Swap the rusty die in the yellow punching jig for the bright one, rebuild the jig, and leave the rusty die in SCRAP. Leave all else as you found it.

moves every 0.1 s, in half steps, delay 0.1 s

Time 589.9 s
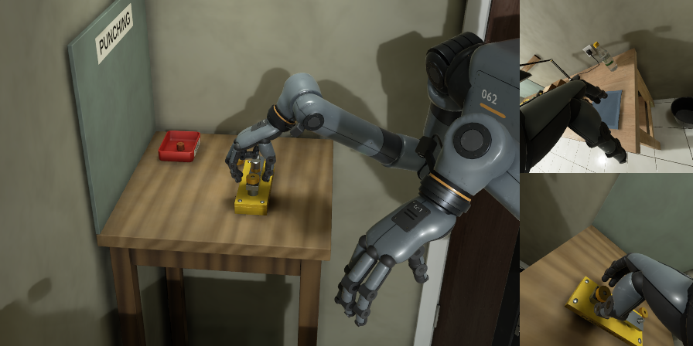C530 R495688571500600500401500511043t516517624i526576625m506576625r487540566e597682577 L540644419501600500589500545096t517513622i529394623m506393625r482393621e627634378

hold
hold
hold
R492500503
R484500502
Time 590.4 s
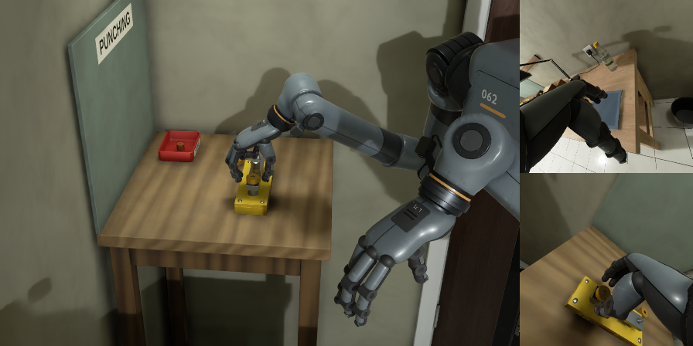C530 R495688571500600500401500511043t516517624i526576625m506576625r487540566e597682577 L539644419500600500589500545096t517513622i529394623m506393625r482393621e627634379

R477500489
R472500476 L500500500
R464500481t502504500
R454500497t502508500
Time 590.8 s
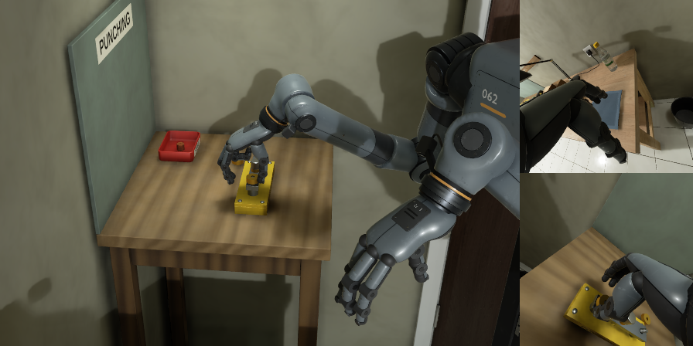C530 R489688568500600499401501511050t517509624i526576625m506576625r487540566e590682577 L540644419500600500589500545096t517513622i529394623m506393625r482393621e627634379

R459502521t500511499
R472502540t498512499
R495502553t495508499
R519500553t496503500
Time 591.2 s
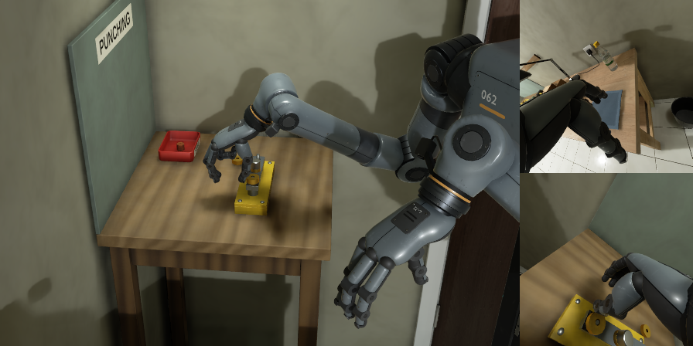C530 R483688574501600500401501511038t518521623i526576625m506576625r487540566e586681579 L539644419501600500589500545096t517513622i529394623m506393625r482393621e627634378

R542500530t499497500 L503498501
R557498499 L501500497
R549498470t500496500
R532500453
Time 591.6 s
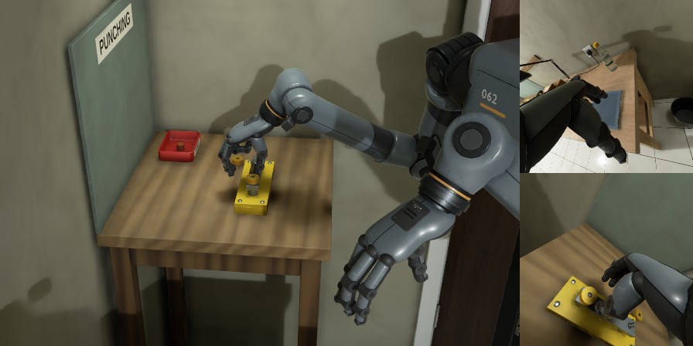C530 R493688575500600500401500511041t517519623i526576625m506576625r487540566e596682578 L539644419501600500589500545096t517513622i529394623m506393625r482393621e626634378

R516500467
hold
R500500500
R500500500
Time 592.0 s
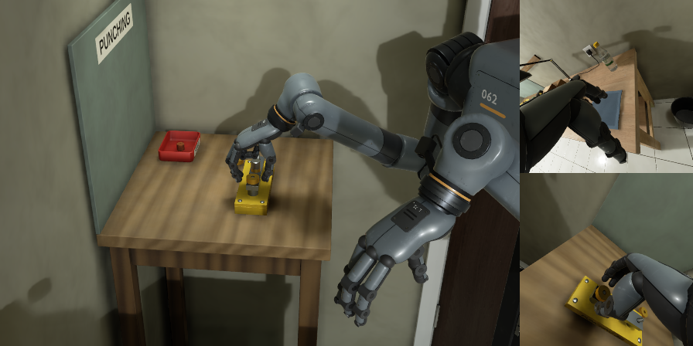C530 R495688571500600500401500511041t516518623i526576625m506576625r487540566e597682577 L539644419501600500589500545096t517513622i529394623m506393625r482393621e627634378

hold
hold
R502498499500482500500t500504500i500495500m500496500
R504498501500462500500t501513498i499493499m500493498r500500499
R504498505500436500500t500501500i500499500m500498500r500500501
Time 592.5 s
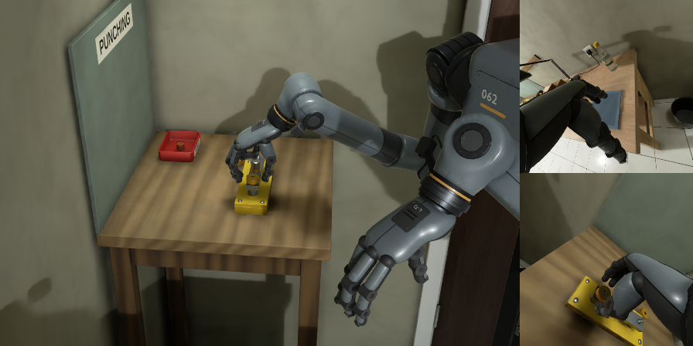C530 R495688570500600500400500506040t517519623i526575625m506575625r487540566e598682578 L539644419501600500589500545096t517513622i529394623m506393625r482393621e627634379

R502498506500412500500t501507499i500496499m500496499r500501500
R501498504500402500500t502522494i499488498m500488497r500501498
R499500504500400500500t504534487i499482495m500483493r500500497e457464553
R499500503500398500500t499491502i500503501m500505502r500500501
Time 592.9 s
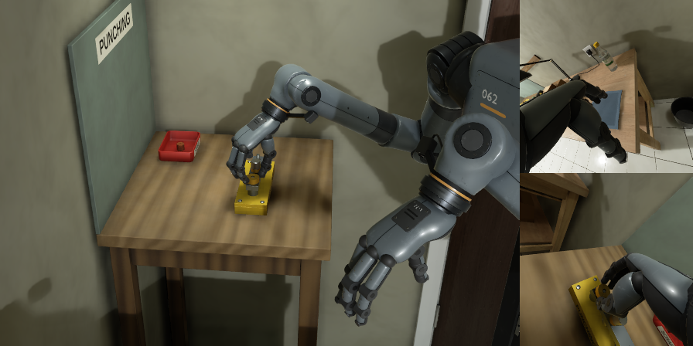C530 R496687571500600501420501441020t518531622i526569624m506566623r487541565e593673592 L540644419500600500589500545096t517513622i529394623m506393625r482393621e627634379

R499502503500398500500t499488502i500504501m500507502
R499502503499398498500t499487502m500508502r500500502
R497500503499398498500t500494501m500503501e420440543
R497500503500398500500t501500500m500499500e423404559
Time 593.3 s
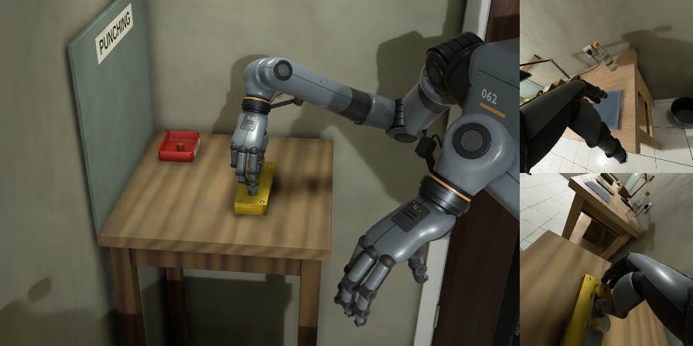C530 R496687571500600500484500401036t517520624i526572625m506573625r487541566e577663602 L539644419500600500589500545096t517513622i529394623m506393625r482393621e627634378

R499502503500400500500t500502500i500499500e421378560
R499504503500400500500e417370540
R499504503500406500500e421386515
R499502504500442500500e454434502
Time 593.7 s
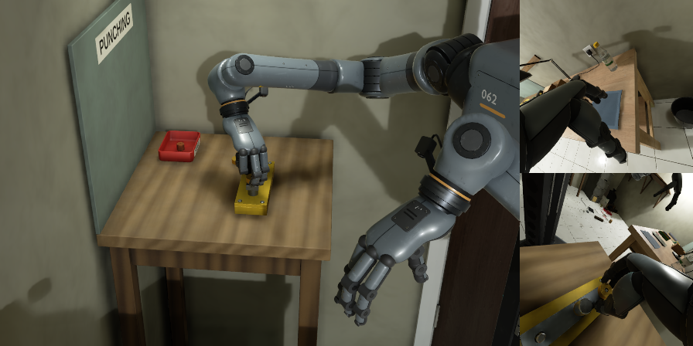C530 R495688571500600500557500418034t517522624i526572625m506572625r487540567e560637610 L539644419500600500589500545096t517513622i529394623m506393625r482393621e627634378

hold
R501500502500498500500
hold
hold
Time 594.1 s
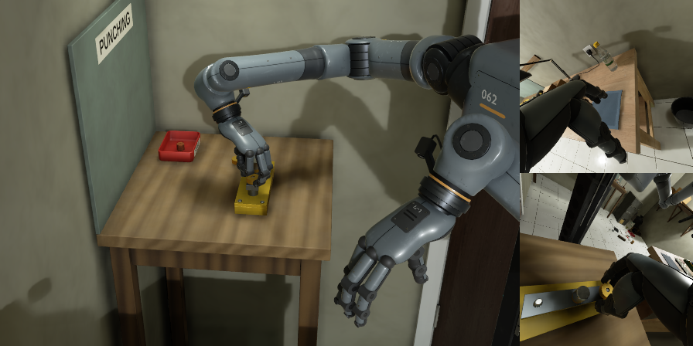C530 R495688571500600500570500429033t517522624i526571625m506572625r487540567e558634610 L539644419500600500589500545096t517513622i529394623m506393625r482393621e627634378

R500500500500502500500t500503500i500496500
R500500500500506500500t500505500i499494500
R501500502500514500500t500505500m500499500
R501500502500528500500t500505499i500496499m500497499
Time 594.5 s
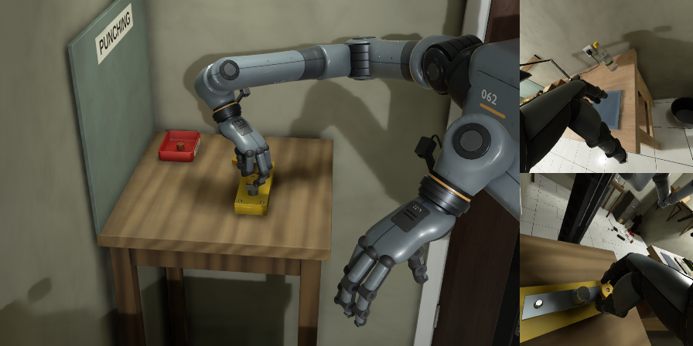C530 R495688571500600500569500428030t517524624i526569625m506572625r487540567e559635610 L539644419501600500589500545096t517513622i529394623m506393625r482393621e627634379

R501500502500560500500t502520493i499488496m500488496r500500498
R500502500500590500500t504535484i498480493m500480492r500500497
R499500503501604502500t505537480i498477491m500477490r500500497
R499498503499606503500i498477491r500500497
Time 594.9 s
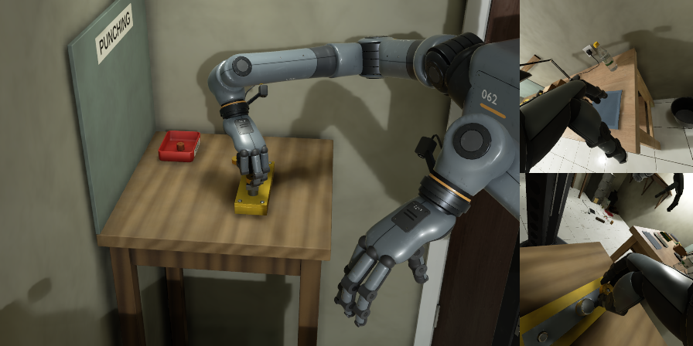C530 R496688571501600500534500406018t518534621i525566624m506570624r487541565e568635614 L539644419501600500589500545096t517513622i529394623m506393625r482393621e627634379

R496498501499606503500i498476491m500476490r500500497
R494498502501606502500t504531484i498478492m500478491r500500497e590496515
R493498505501602502500t504527488i498481494m500481493r500500497
R493498505499594503500t503521492i499485496m500484495
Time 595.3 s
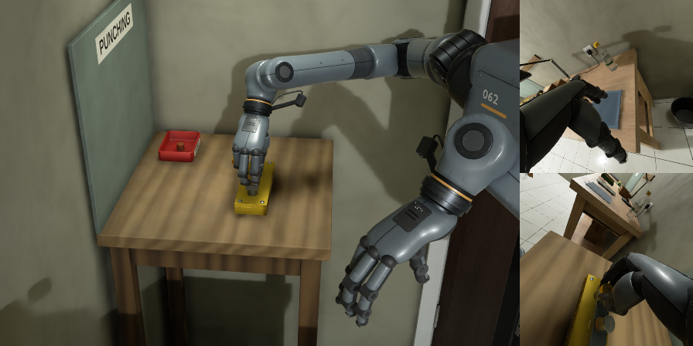C530 R497688570501600501449501414017t517535621i525566624m506570624r487541560e592636619 L540644418500600500589500545096t517513622i529394623m506393625r482393621e627634378

R491498505499590503500t502516494i499487496m500487496r500501497
R491498505501588502500t502512496i499491497m500489497
R494498506501592502500t503508498i500494499m500492498
R494500508501600502500t505507498i500496499m500493498r500501499 L498500505
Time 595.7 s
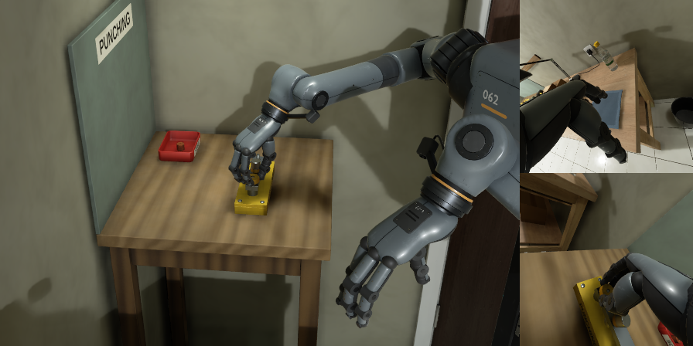C530 R496688570501600500407501464020t514531622i525565624m506570625r487541557e600641617 L540644418500600500589500545096t517513622i529394623m506393625r482393621e627634378

R496500508501604502500
R496500508500608500500m500495498r500501499
R496500501500608500500t503514496i499490497m500495498r500501500
R496500499502604499500t504522492i499485495m500492497 L500498500
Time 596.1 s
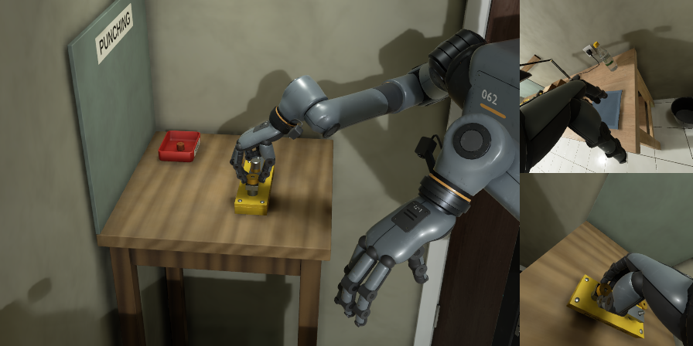C530 R496688571500600499408501540021t517530623i525568625m506566623r486543556e592657609 L539644419501600500589500545096t517513622i529394623m506393625r482393621e626634379

R497498497502582499500t505526490i499484495e425544457
R495498498502562499500t507526490
R495498498502546499500t510525491 L502502499
R496498499500534500500t512522492i499487496m500497499e464512481
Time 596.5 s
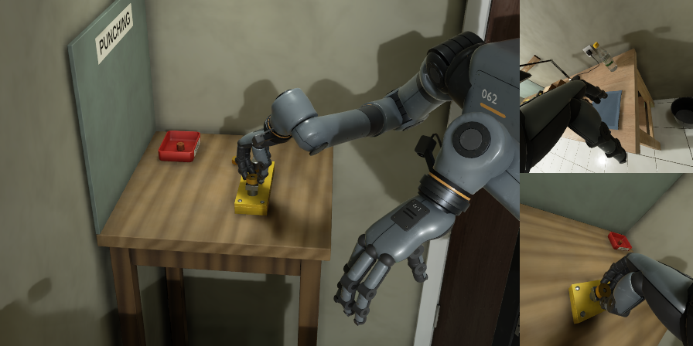C530 R496688570500600500445500583018t510531622i525566624m506564622r486543557e580665600 L539644419500600500589500545096t517513622i529394623m506393625r482393621e627634379

R496498499500520500500t514519494i499488497m500498500
Rt514515496i499490498m500500501
Rt512513497i499491498m500502501
Rt510510498i499492498m500503501 L496500499
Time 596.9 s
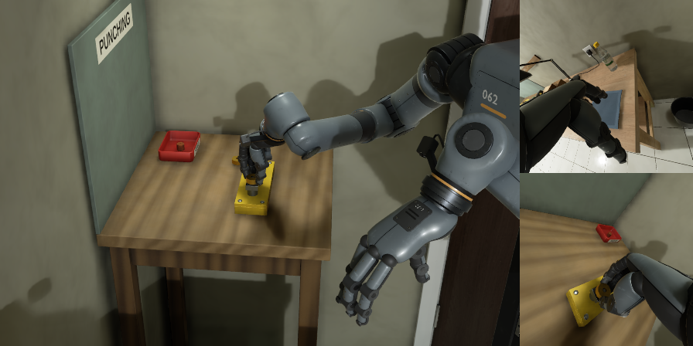C530 R496688570500600500455500590019t513530622i525567625m506564623r486543557e577665599 L540644419500600500589500545096t517513622i529394623m506393625r482393621e627634378

Rt506506499i499495499
Rt501503500i500498500m500499500
R496500499t499501499i500501500
Rt499501499i500502500m500499499
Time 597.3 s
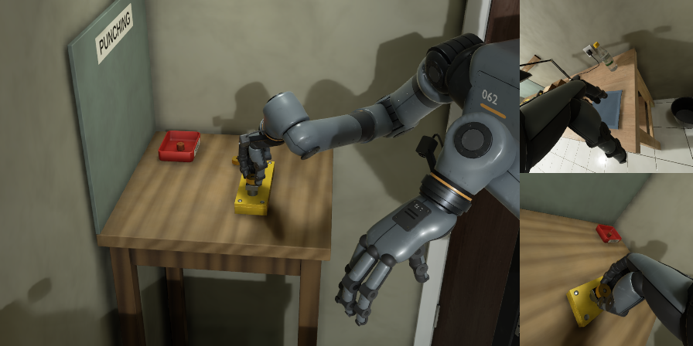C530 R496688570500600500455500590023t515527623i525567625m506567624r486543557e577665599 L540644419500600500589500545096t517513622i529394623m506393625r482393621e627634378

R498500501t500500499i500503500m500501499
Rt500500499i500503500m500502500
Rt501496500i500504500m500505500r500499501
Rt502495501m500505501r500499505
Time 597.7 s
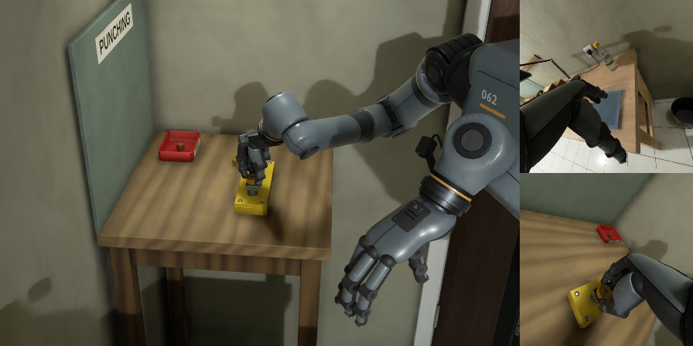C530 R495688570500600500455500589027t514525623i526571625m506568624r486543557e577665599 L540644419500600500589500545096t517513622i529394623m506393625r482393621e627634378

Rt503496501m500503501r500499505
Ri500500499r500499505
Rt501500500r500499505
Rr500499504
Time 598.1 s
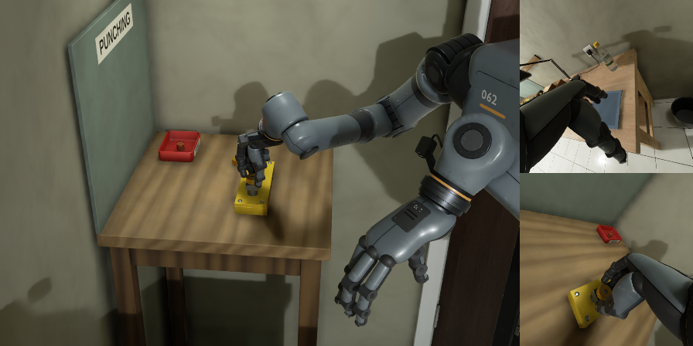C530 R495688570500600500455500589034t516521623i526572625m506572625r487541563e577665599 L540644419501600500589500545096t517513622i529394623m506393625r482393621e627634378

R500496500r500499503e497488510
R499478503e480438545
R499458509500498500500e473402567
R496454536500480500500e508408563 L501500502
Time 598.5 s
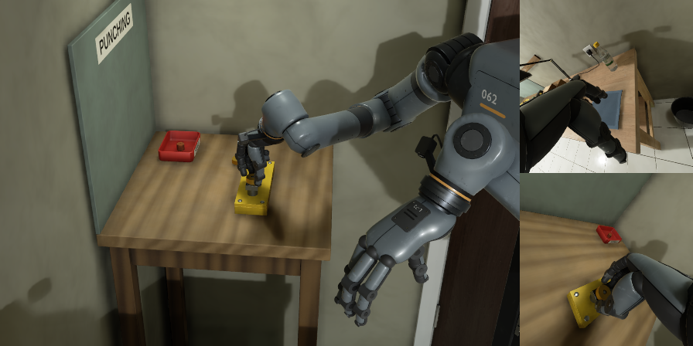C530 R495686570500600500455500589034t517521623i526572624m506572625r487540566e575660604 L539644419501600500589500545096t517513622i529394623m506393625r482393621e627634378

R489462563497458499500e559438551
R483478589497434499500e599470535
R480492605500416500500e616484522
R479498614501406502500
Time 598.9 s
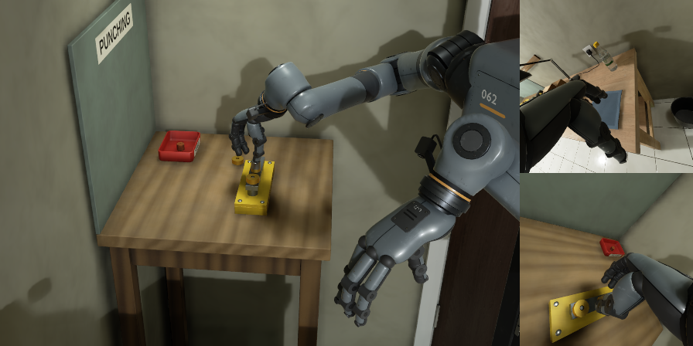C530 R492678585501600499425502566034t517521623i526572624m506572625r487540566e591644616 L540644419501600500589500545096t517513622i529394623m506393625r482393621e627634378

R479500614501406504500
R480504605501412504500
R481510596501418504500
R484520580501420502500
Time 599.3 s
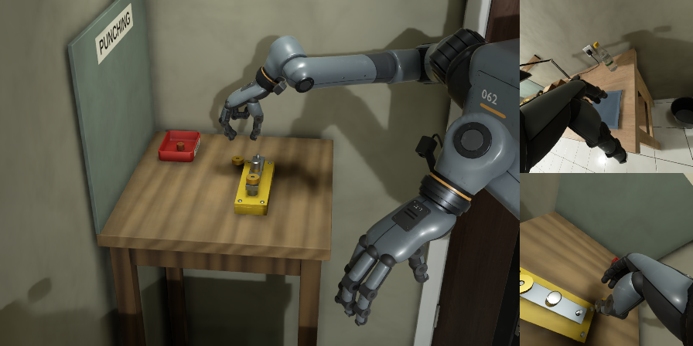C530 R488679608501600500400501503034t517521623i526572624m506572625r487540566e600637618 L540644419500600500589500545096t517513622i529394623m506393625r482393621e627634378

R490540556501418502500
R493552534501414502500
R496552514500412500500
R499538503500420500500
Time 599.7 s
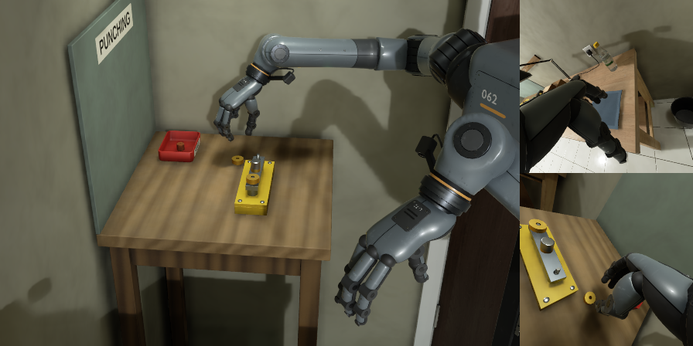C530 R486688619500600500418500443034t517521623i526572624m506572625r487540566e588637618 L540644419500600500589500545096t517513622i529394623m506393625r482393621e627634378

R500518500501452502500
hold
R504500499
hold
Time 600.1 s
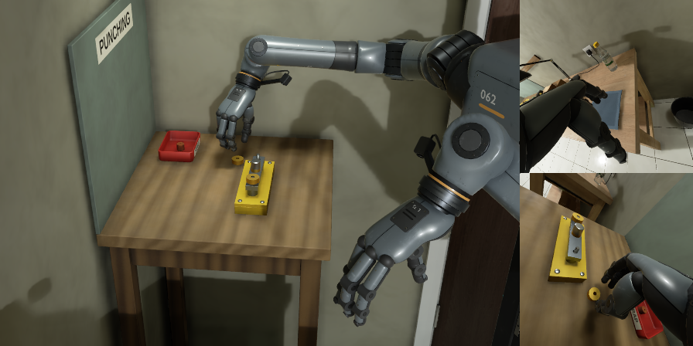C530 R486691619500600500438499421034t517521623i526572624m506572625r487540566e583638617 L539644419501600500589500545096t517513622i529394623m506393625r482393621e627634378

R500500500
hold
hold
hold
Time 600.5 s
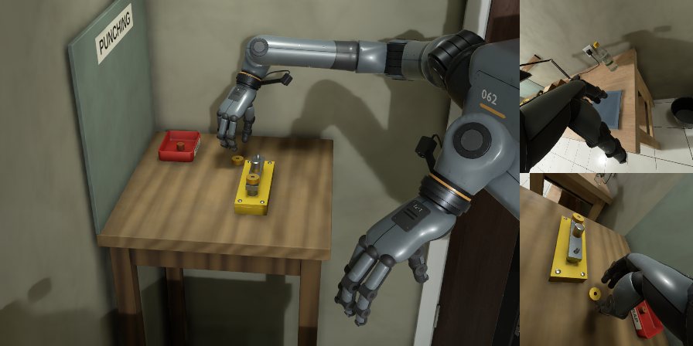C530 R486691619500600500438500422034t517521623i526572624m506572625r487540566e583638617 L539644419501600500589500545096t517513622i529394623m506393625r482393621e627634378

hold
R499504498
R499522492
R500542487
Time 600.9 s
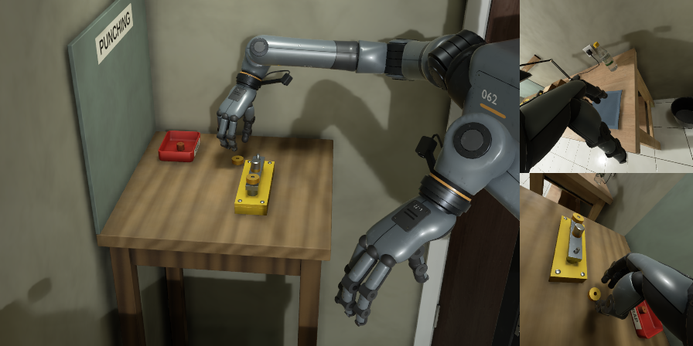C530 R486692618500600500438500422034t517521623i526572624m506572625r487540566e583639617 L540644419500600500589500545096t517513622i529394623m506393625r482393621e627634378

R501548491
R501542497
R500524500
hold
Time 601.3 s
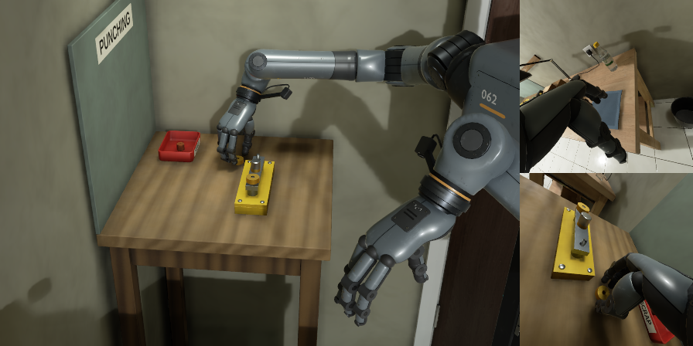C530 R486701617500600500438500422034t517521623i526572624m506572625r487540566e582642616 L539644419501600500589500545096t517513622i529394623m506393625r482393621e627634378

hold
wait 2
Rt500502500i500498500m500497500
Rt500505500i499493500m500495500
Ri500496500m500495500
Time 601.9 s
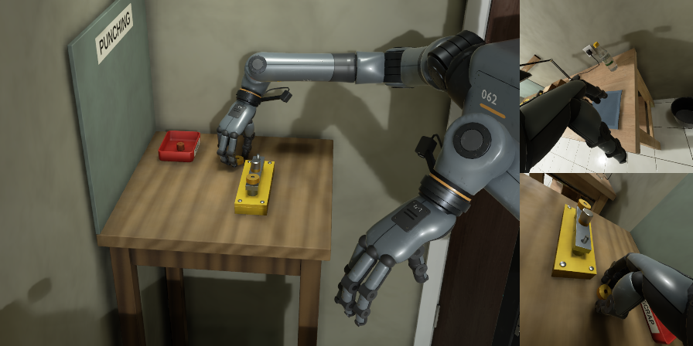C530 R486702617500600500438499422032t517523623i526571624m506570625r487540566e583642616 L539644419501600500589500545096t517513622i529394623m506393625r482393621e627634378

Rt500504500i500496500m500495500
Rt500504500i500496500m500496500
Rt501507499i500498500m500496499
Rt502522493i499491497m500490495r500500498
